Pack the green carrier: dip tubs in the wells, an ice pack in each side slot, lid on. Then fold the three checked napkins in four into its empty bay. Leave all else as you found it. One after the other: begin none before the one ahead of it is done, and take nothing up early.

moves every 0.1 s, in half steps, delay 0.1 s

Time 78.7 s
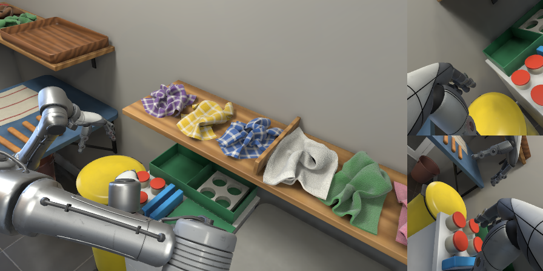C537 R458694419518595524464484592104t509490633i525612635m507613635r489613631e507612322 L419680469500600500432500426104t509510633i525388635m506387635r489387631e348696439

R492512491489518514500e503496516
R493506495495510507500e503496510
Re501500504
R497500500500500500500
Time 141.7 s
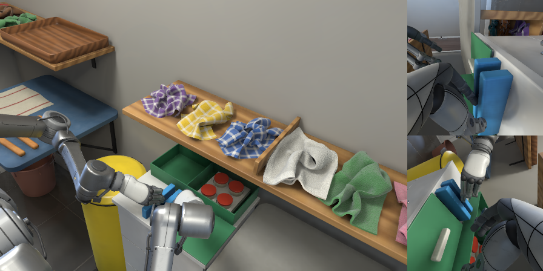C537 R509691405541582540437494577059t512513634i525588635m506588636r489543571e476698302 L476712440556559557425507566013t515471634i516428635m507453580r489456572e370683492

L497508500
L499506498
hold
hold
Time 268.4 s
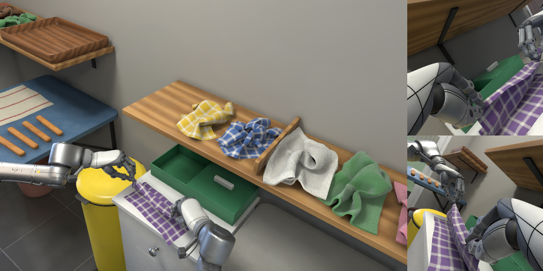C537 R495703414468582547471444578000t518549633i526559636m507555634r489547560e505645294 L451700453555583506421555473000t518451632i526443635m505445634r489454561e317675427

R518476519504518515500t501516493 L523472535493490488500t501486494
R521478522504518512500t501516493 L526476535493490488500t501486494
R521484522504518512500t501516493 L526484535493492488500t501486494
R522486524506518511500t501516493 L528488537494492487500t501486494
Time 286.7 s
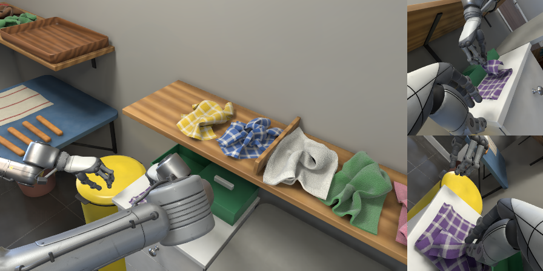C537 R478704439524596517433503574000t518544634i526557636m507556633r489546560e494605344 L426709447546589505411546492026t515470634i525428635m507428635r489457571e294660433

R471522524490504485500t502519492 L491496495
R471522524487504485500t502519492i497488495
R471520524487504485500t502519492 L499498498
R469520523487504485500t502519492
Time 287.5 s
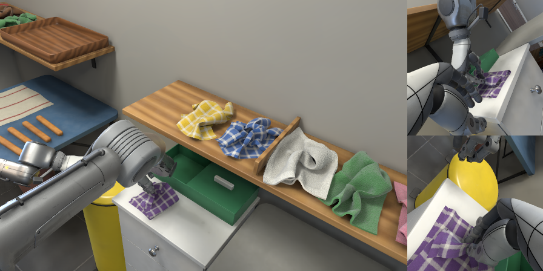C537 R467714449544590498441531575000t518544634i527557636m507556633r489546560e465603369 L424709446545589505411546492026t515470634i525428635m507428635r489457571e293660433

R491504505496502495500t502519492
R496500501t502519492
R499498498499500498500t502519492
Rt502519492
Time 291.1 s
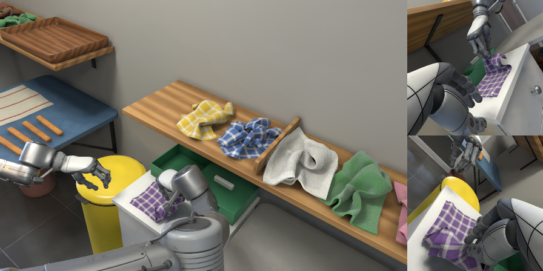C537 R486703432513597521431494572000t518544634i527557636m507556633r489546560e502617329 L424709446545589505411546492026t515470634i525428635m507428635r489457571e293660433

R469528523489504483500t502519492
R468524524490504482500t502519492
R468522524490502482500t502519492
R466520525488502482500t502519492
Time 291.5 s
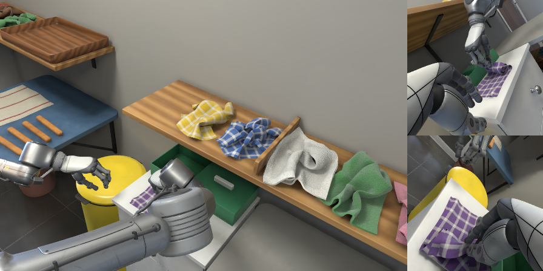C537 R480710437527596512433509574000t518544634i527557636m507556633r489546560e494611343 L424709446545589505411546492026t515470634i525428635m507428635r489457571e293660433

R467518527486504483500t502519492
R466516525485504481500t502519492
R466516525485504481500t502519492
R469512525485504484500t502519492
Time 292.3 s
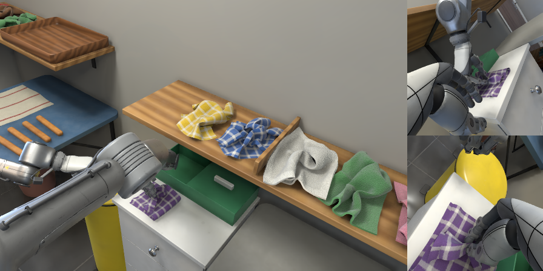C537 R470716447546588490442538572000t518544634i527557636m507556633r489546560e469610367 L424709446545589505411546492026t515470634i525428635m507428635r489457571e294660433

R496498498499500498500t502519492
R499498496t502519492
Rt502519492
Rt502519492
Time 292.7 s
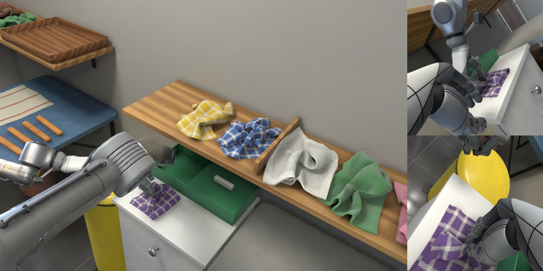C537 R469716447547588490442539571000t518544634i527557636m507556633r489546560e468610367 L424709446545589505411546492026t515470634i525428635m507428635r489457571e294660433

R500498497501500502500t501516494i497491496m500495498r500500501
R499496498503500503500t500504497i498500498m500503500r500498505
R499494498505498506500t498490500i500512500m500512501r500498508e517520489
R496490498506496511500t497485501i500513500m500515502r500500507e526522481
R497490500509496514500t497485502i500512500m500512502r500499506e531528477
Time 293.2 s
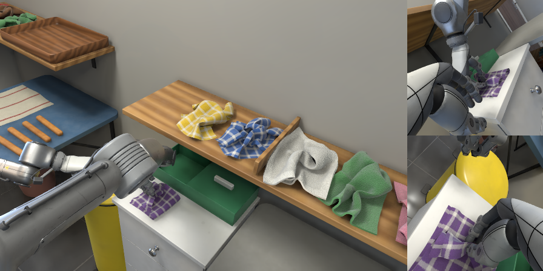C537 R469715448544589492440536572008t517540633i526564635m507564634r489544567e471611365 L424709446546589505411546492026t515470634i525428635m507428635r489457571e294660433

R497490500507496515500t499493501i499505500m500505501e526528478
R499490498507496515500
R499490498509496514500
R499492498508498509500
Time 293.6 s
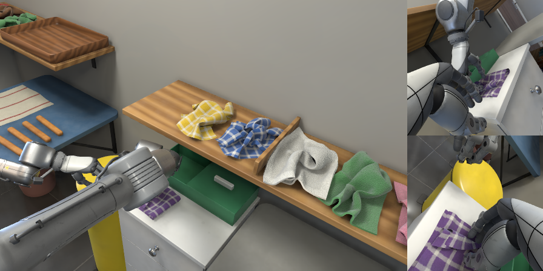C537 R468714449533594499434524572027t515529634i525572635m507572635r489543571e477615360 L424709446545589505411546492026t515470634i525428635m507428635r489457571e293660433

R499494498505498506500
hold
hold
hold
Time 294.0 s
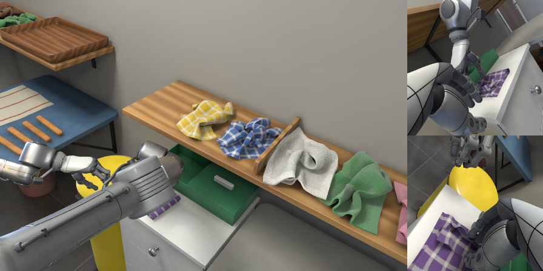C537 R468713449531595501433521571027t515529634i525572635m507572635r489543571e479616359 L424709446545589505411546492026t515470634i525428635m507428635r489457571e293660433

hold
hold
R497498497
hold
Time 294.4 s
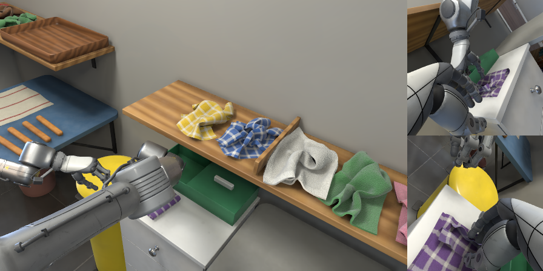C537 R468713449531595501433521571027t515529634i525572635m507572635r489543571e479616359 L424709446545589505411546492026t515470634i525428635m507428635r489457571e293660433

hold
R499498496
hold
hold
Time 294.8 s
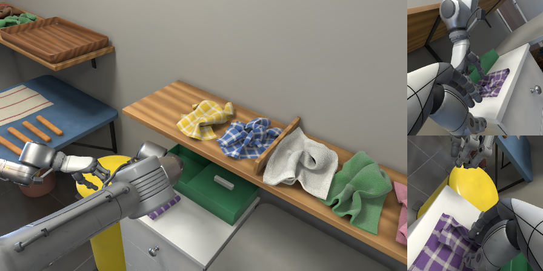C537 R467713449531595501433521571027t515529634i525572635m507572635r489543571e479616359 L424709446545589505411546492026t515470634i525428635m507428635r489457571e293660433

hold
R499496493501500504500
R500496487504498507500
R502498477509498514500
R503500472511498520500
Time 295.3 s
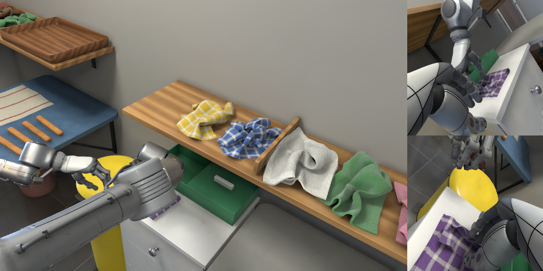C537 R467713447526597504432515571026t515529634i525572635m507572635r489543571e483617355 L424709446546589504411546492026t515470634i525428635m507428635r489457571e294660433

R502500470512498521500
R498500473512498521500
R497500477511500522500
R495502478511502522500
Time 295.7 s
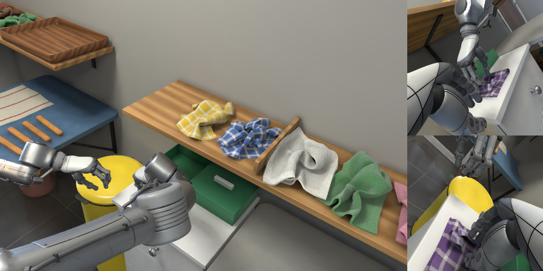C537 R466713442512599512430500571026t515529634i525572635m507572636r489543571e491625344 L424709446545589505411546492026t515470634i525428635m507428635r489457571e293660433

R494504479512502521500
R495504481512502521500
R490510482512504521500
R489514486511506522500
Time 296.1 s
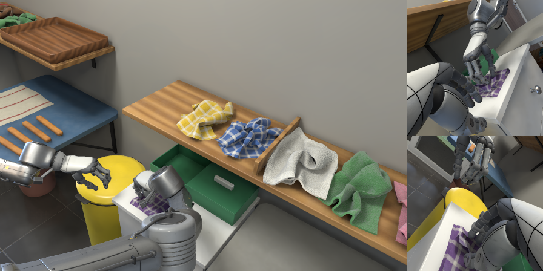C537 R464714439498598520432484572026t515529634i525572635m507572636r489543571e494635334 L424709446545589505411546492026t515470634i525428635m507428635r489457571e293660433

R485512494510506518500
R485506504509504514500
R484502515505502509500
R485500523504500507500
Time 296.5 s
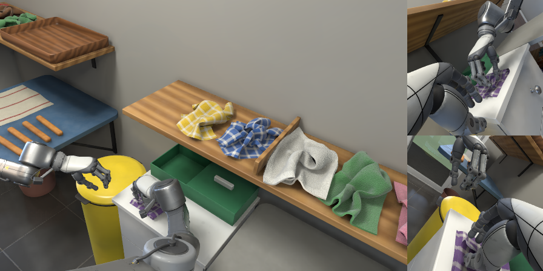C537 R461717439487596526437471573026t515529634i525572635m507572636r489543571e492644331 L424709446545589505411546492026t515470634i525428635m507428635r489457571e293660433

R489498527
R495498525
R502496524
R507498525
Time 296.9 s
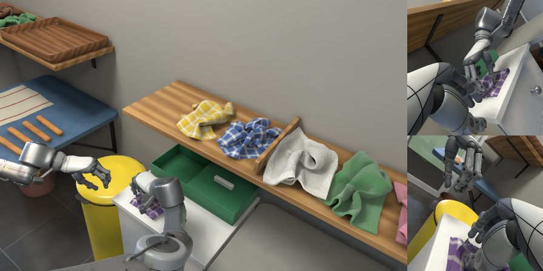C537 R460717446484595527438469572026t515529634i525572635m507572636r489543571e487646336 L424709446545589505411546492026t515470634i525428635m507428635r489457571e293660433

R510498528
R513498528
R514496527
R514496527
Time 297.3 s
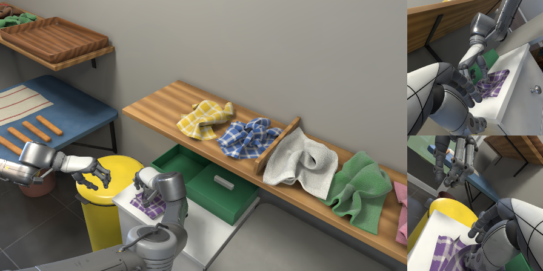C537 R462717452484595527438469572026t515529634i525572635m507572636r489543571e481647343 L424709446545589505411546492026t515470634i525428635m507428635r489457571e293660433

R516496526
R516498526
R516500523500500500500
R508498519e421508552
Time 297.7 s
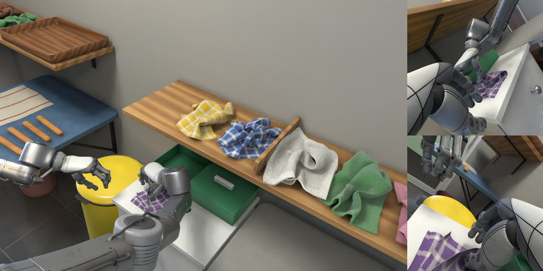C537 R466717459483595527438469572026t515529634i525572635m507572636r489543571e470648352 L424709446545589505411546492026t515470634i525428635m507428635r489457571e293660433

R497492515e439502539
R493484516e465494526
R489482514e486488517
R489484512e496484511
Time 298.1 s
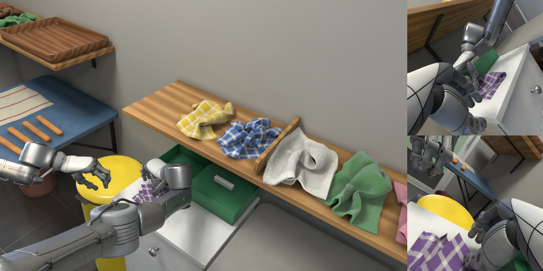C537 R465716463484595527438469572026t515529634i525572635m507572636r489543571e461647358 L424709446545589505411546492026t515470634i525428635m507428635r489457571e293660433

R487488506e502486506
R492492499e505488503
R495494494e504494499
R496494493
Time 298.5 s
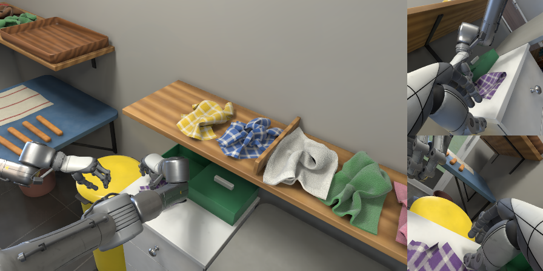C537 R464714465484595527438469572026t515529634i525572635m507572636r489543571e462644359 L424709446545589505411546492026t515470634i525428635m507428635r489457571e294660433

hold
hold
hold
hold
R500494484500502500500t500497500i500503500m500503500
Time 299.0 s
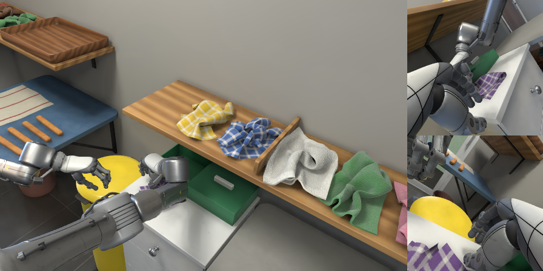C537 R463714466484595527438469572026t515529634i525572635m507572636r489543571e462644359 L424709446545589505411546492026t515470634i525428635m507428635r489457571e293660433

R498478481e568460478
R498452473e586448466
R501448460m500501500e584446460
R508460447499500498500
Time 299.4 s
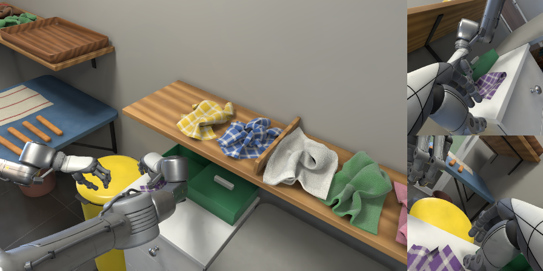C537 R464708461485595527439470573032t515527634i525575635m507575636r489543571e480633352 L424709446545589505411546492026t515470634i525428635m507428635r489457571e294660433

R515474436497502500500
R524484429494506499500
R531486428493508498500
R537492431493508498500
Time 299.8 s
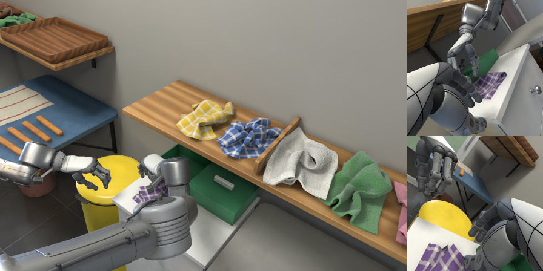C537 R467704449487596525440472575032t515527634i525575635m507575636r489543571e494624340 L424709446546589505411546492026t515470634i525428635m507428635r489457571e293660433

R541496436492508499500
R542502440490510498500
R544504446489510496500
R543510449487510497500
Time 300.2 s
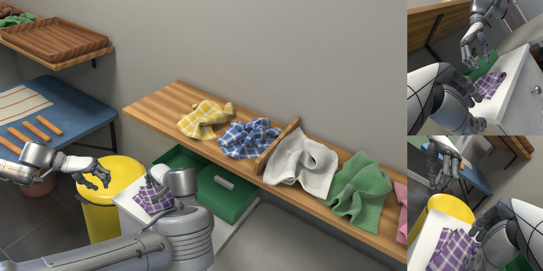C537 R476704436491598520446478581032t515527634i525575635m507575636r489543571e502618330 L424709446546589505411546492026t515470634i525428635m507428635r489457571e293660433

R546512452487510497500
R543516457489512496500
R539516463489510496500
R527512473492508499500
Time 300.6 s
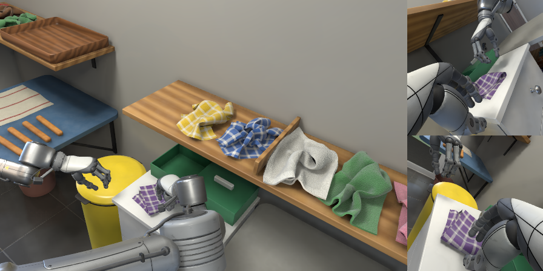C537 R485707426494599513452486587032t515527634i525575635m507575636r489543571e504614326 L424709446545589505411546492026t515470634i525428635m507428635r489457571e293660433

R519506485494504499500
R509504492
hold
hold
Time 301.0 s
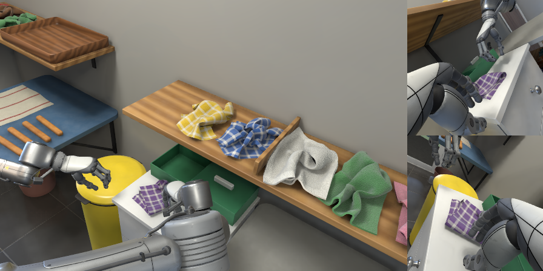C537 R489709424495599509454489588032t515527634i525575635m507575636r489543571e505613326 L424709446545589505411546492026t515470634i525428635m507428635r489457571e293660433

hold
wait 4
R497498505t501504500i500496500m500496500
R492498512499498498500t500504499i500498499m500498499
R485500525497494497500t501511498i500495499m500495498r500500498
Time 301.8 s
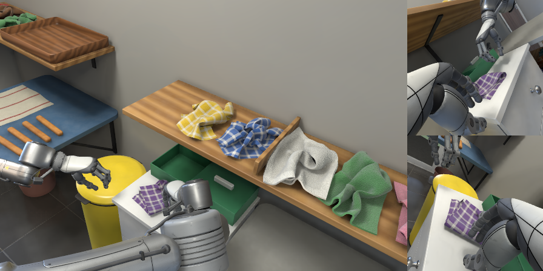C537 R488709425495600509454490588027t515530634i525572635m507573635r489543571e504613327 L424709446545589505411546492026t515470634i525428635m507428635r489457571e293660433

R479504535497492497500t499500500i500501500m500499500r500500501
R476506540495490497500t500505499i500497500m500497500r500500499
R476504540495490497500t499496501i500501501m500501501r500500501
R476504540495490497500t500502500i500499500m500499500
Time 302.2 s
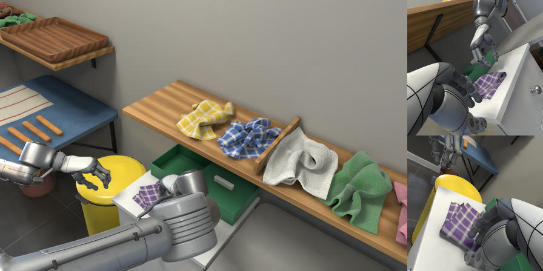C537 R484710434497600505447494585020t516534633i525570635m507570635r489543570e497614338 L424709446545589505411546492026t515470634i525428635m507428635r489457571e293660433

R479508538496490495500t499497501m500501501
R481518531497492497500
R486528521499496498500
R492534509
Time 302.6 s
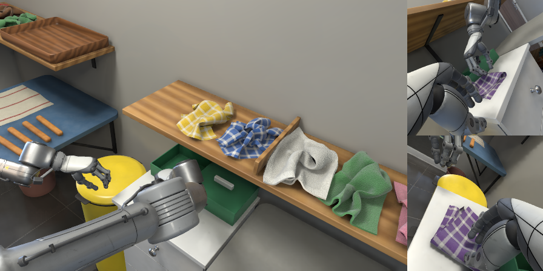C537 R480714441498600502443497582023t515531634i525570635m507571636r489543571e490619347 L424709446545589505411546492026t515470634i525428635m507428635r489457571e293660433

R498532501
R499524498
R499516496
hold
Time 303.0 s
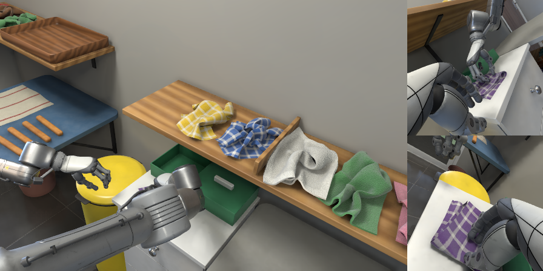C537 R480720441498600502443497582024t515531634i525570635m507571636r489543571e487624348 L424709446545589505411546492026t515470634i525428635m507428635r489457571e293660433

hold
Rt500499500
hold
hold
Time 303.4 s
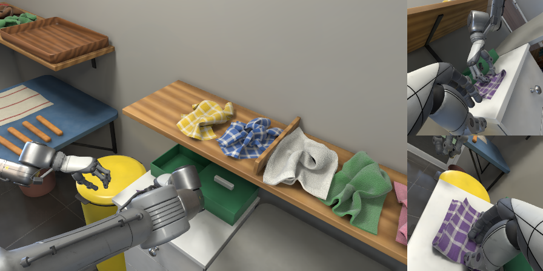C537 R480720441499600502443497582024t515531634i525570635m507571636r489543571e487624348 L424709446545589505411546492026t515470634i525428635m507428635r489457571e293660433

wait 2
Rt500501500m500497499
Rt501504500i500497500m500494499
hold
Rt501504500i500496500m500496500
Rt501504500i500496500
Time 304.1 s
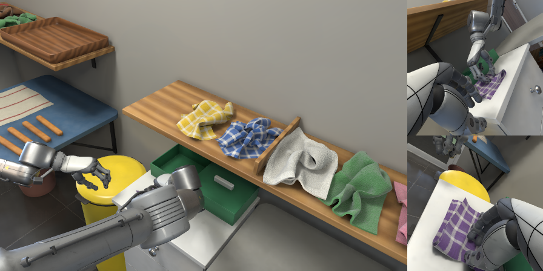C537 R480720441499600502443497582016t516534634i525567635m507565635r489543571e487624348 L424709446545589505411546492026t515470634i525428635m507428635r489457571e293660433

Rt500499500i500501500m500501500
Rt501508498i500497499m500496499r500500499
Rt501516495i499493498m500492497r500500497
Rt502520493i499490497m499490496
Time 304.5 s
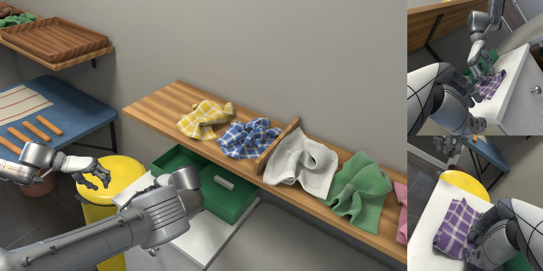C537 R480720441499600502443497582003t517543632i525563634m507561634r489543570e487625348 L424709446545589505411546492026t515470634i525428635m507428635r489457571e293660433

Rt501514495r500500497
R500498497t500507498i499495499m500496499r500500497
Rt499504498i499496499m500498499r500500497
Rt499502499i499497499m500498500r500500497
